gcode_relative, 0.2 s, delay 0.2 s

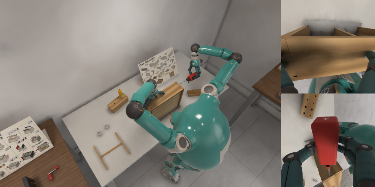R 247 -416 271, -34 34 -88, -86 28 43, 35, tips 0 -28 145, 12 25 145, -12 24 145. L 369 -13 264, -5 -17 -98, -27 -94 18, 126, tips 0 92 134, 12 -93 134, -12 -93 134. Base. Camera -38 657 1403, 38 -47 -80, -79 -61 -2

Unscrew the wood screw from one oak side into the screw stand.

T1 G91 G1 X0.0 Y0.0 Z0.0 A0.0 B0.0 C0.0 S20.3
T2 M100 (thumb) 0.0 -0.2 1.2
T2 M100 (index) 0.0 1.0 0.0
T2 M100 (middle) 0.0 0.9 1.0
